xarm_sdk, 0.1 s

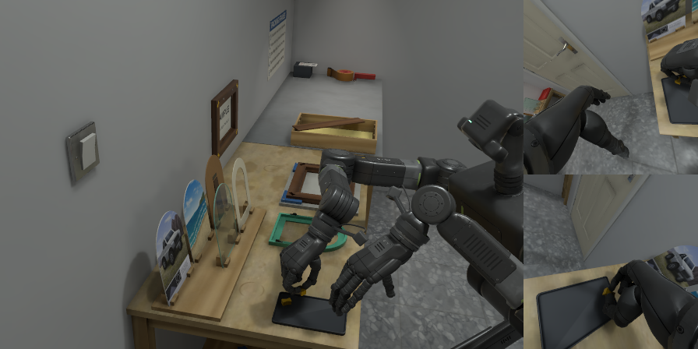R 616 14 67, 0 0 -100, 96 27 0, 0, tips 17 34 107, 19 54 108, 6 44 69, -10 41 62, -21 40 56. L 564 203 193, 0 0 -100, -100 0 0, 96, tips 15 12 123, 21 -106 124, 4 -106 125, -13 -107 122, -28 -104 102. Base. Camera 968 862 804, -26 -86 -43, -96 27 3
right.set_servo_cartesian([616.0, 14.4, 66.7, -179.9, 0.0, 105.5])
right.set_gripper_position(0)
right.move_thumb(17.4, 34.2, 106.6)
right.move_index(19.0, 54.4, 108.4)
right.move_middle(6.2, 43.5, 69.4)
right.move_ring(-9.7, 40.6, 61.8)
right.move_little(-20.8, 40.1, 55.6)
left.set_servo_cartesian([563.6, 202.6, 193.3, 179.9, 0.0, -90.0])
left.set_gripper_position(850)
left.move_thumb(15.1, 12.0, 123.1)
left.move_index(21.1, -105.6, 124.2)
left.move_middle(4.0, -106.2, 125.3)
left.move_ring(-12.6, -106.9, 121.5)
left.move_little(-28.1, -104.4, 102.2)
base.move(0.0, 0.0, 0.0)

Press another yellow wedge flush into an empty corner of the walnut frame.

right.set_servo_cartesian([600.8, -36.1, 99.6, -179.8, 0.0, 105.4])
right.move_thumb(18.3, 37.3, 105.3)
right.move_index(19.7, 51.6, 107.0)
right.move_middle(6.2, 43.5, 66.4)
right.move_ring(-9.8, 40.5, 60.6)
right.move_little(-20.8, 40.1, 53.6)
left.set_servo_cartesian([563.6, 202.3, 193.2, 179.9, 0.1, -90.0])
base.move(-0.1, 0.0, 0.0)
